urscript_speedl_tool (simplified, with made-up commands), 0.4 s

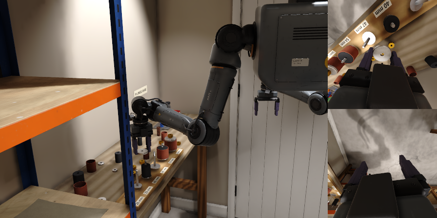R 534 487 1556, 0 100 0, 99 0 -13, 94. L -118 545 1248, 0 100 0, -92 0 -40, 51. Base. Camera 668, -1 27 96, 100 4 0

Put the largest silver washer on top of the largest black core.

right: speedl(in_tool([0.000, 0.000, 0.000, 0.00, 0.00, 0.00]), a=5)
right: rq_move(0)
left: speedl(in_tool([-0.116, -0.223, -0.041, 0.00, 0.01, 0.49]), a=5)
left: rq_move(140)
set_base([0.000, 0.000, 0.000])
